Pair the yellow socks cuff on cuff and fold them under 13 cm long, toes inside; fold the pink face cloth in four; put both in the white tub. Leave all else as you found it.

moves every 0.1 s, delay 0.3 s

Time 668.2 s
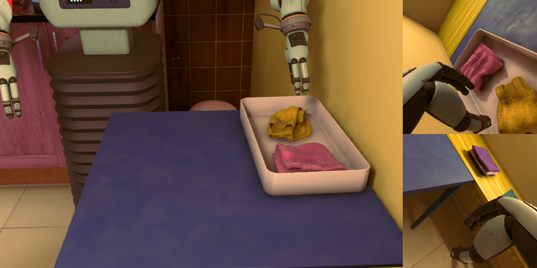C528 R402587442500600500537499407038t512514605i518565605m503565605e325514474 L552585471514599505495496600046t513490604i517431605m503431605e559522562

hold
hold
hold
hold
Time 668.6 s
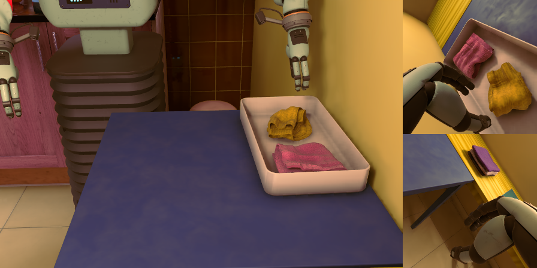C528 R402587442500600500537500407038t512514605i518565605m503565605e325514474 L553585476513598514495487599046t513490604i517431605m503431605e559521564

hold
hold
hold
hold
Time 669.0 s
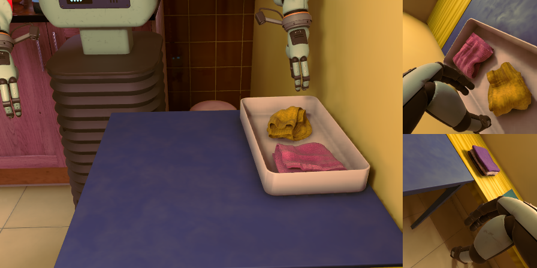C528 R402587442500600500537499407038t512514605i518565605m503565605e325514474 L553586476513598514495487599046t513490604i517431605m503431605e559521564

hold
hold
hold
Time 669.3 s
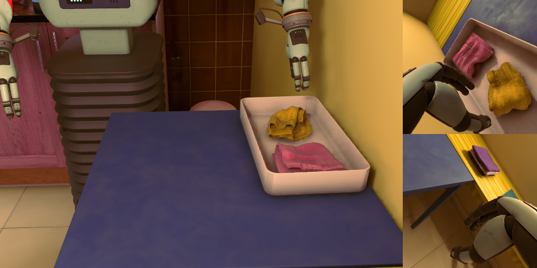C528 R402587442500600500537500407038t512514605i518565605m503565605e325514474 L553586476513598514495487599046t513490604i517431605m503431605e559521564

hold
hold
hold
hold
L499498501501500500500
done
